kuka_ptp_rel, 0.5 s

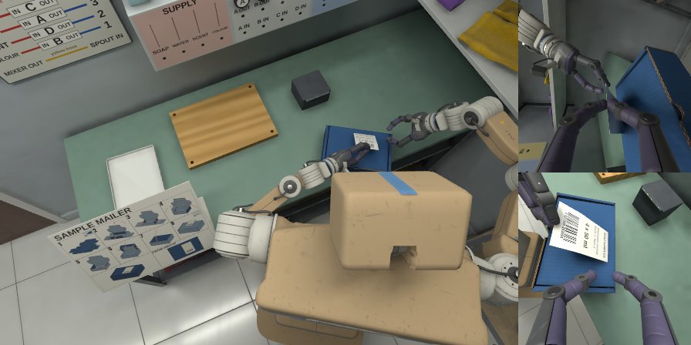R joints 85 29 -88 68 -58 17 130, 519 -133 129, 12 57 -81, 99 -1 15, 22, tips 0 -20 146, 0 19 147. L joints 13 10 -42 106 -13 -27 31, 439 -53 146, 64 -74 -21, -29 3 -96, 0, tips 0 10 145, 0 -2 144. Torso joints 473. Base. Camera -106 170 1173, 36 11 -93, 18 -98 -4

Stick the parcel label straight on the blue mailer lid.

R: PTP_REL {A1 -0.40, A2 -2.59, A3 -0.58, A4 -3.47, A5 -3.36, A6 3.60, A7 1.41}
R: GRIP(22.5)
L: PTP_REL {A1 3.72, A2 -0.85, A3 3.16, A4 0.26, A5 -13.12, A6 -9.28, A7 18.67}
